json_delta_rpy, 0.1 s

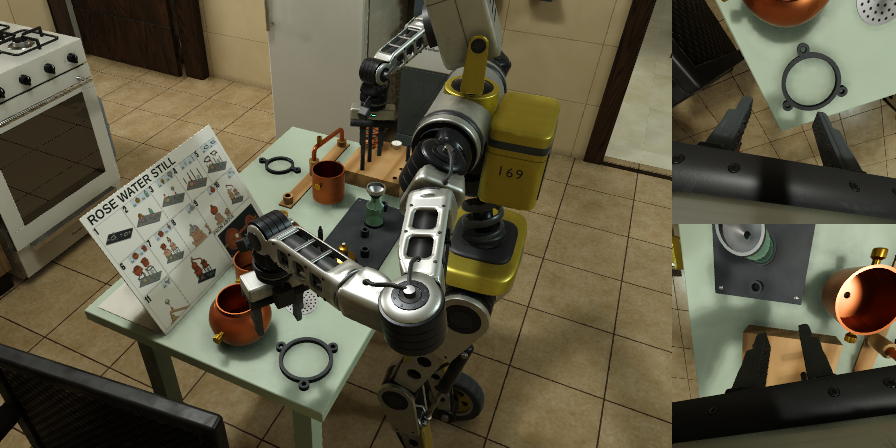R 306 -208 160, -3 11 -99, 96 29 0, 32. L 263 408 150, 0 0 -100, -62 -78 0, 66. Base. Camera -114 1033 945, 30 -72 -62, -92 -39 0

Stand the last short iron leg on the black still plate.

{"right": {"position": {"x": -7.3, "y": -22.5, "z": -2.0}, "rotation": {"roll": -0.7, "pitch": 0.0, "yaw": -0.7}}}
